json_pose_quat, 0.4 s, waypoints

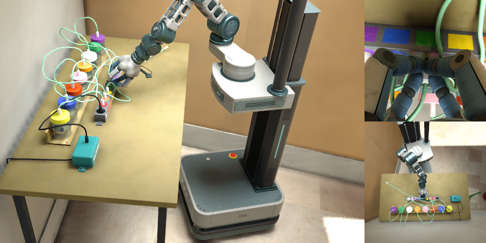R 607 -98 69, 62 -19 -76, 69 59 41, 13, tips 0 -13 155, 9 0 153, 0 19 157, -17 0 157. Base. Camera 734 1453 1049, -23 -76 -61, -97 24 6
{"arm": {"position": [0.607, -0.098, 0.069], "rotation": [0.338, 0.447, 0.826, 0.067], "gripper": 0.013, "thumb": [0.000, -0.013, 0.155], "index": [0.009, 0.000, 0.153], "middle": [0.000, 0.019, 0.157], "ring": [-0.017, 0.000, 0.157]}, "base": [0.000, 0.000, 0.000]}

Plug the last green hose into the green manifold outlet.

{"arm": {"position": [0.607, -0.098, 0.060], "rotation": [0.336, 0.447, 0.827, 0.064], "gripper": 0.001, "thumb": [0.000, -0.006, 0.151], "index": [0.001, 0.000, 0.148], "middle": [0.000, -0.001, 0.147], "ring": [0.000, 0.000, 0.148]}}
